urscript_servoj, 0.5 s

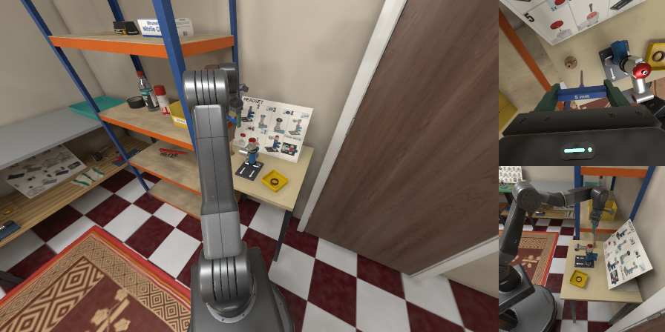R joints 6 46 42 0 92 53, 694 -144 224, 0 0 -100, -86 -51 0, 79. Torso joints 393. Base. Camera -80 -30 624, 72 -19 -67, -25 -97 0
servoj([0.1128, 0.8069, 0.7271, -0.0083, 1.6007, 0.9210])
rq_move(71)
set_torso([0.393])
set_base([0.000, 0.000, 0.0000])

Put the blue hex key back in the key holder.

servoj([0.0768, 0.9065, 0.6618, -0.0004, 1.5628, 0.6461])
rq_move(94)
set_base([0.000, 0.000, -0.0001])
